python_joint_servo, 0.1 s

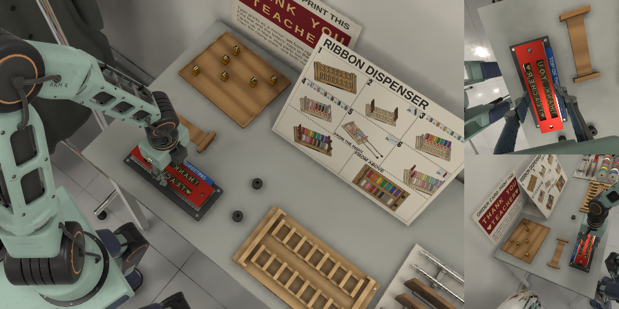R joints -55 22 -39 140 32 26 64, 323 102 62, 0 0 -100, 96 27 0, 58. Torso joints 364. Camera 171 -299 1129, 25 30 -92, 81 -59 3
arm.servo_j([-0.960, 0.384, -0.677, 2.435, 0.554, 0.459, 1.116])
arm.gripper.move(0.058)
torso.move(0.364)

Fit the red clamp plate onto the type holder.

arm.servo_j([-0.956, 0.386, -0.671, 2.437, 0.560, 0.454, 1.113])
arm.gripper.move(0.046)
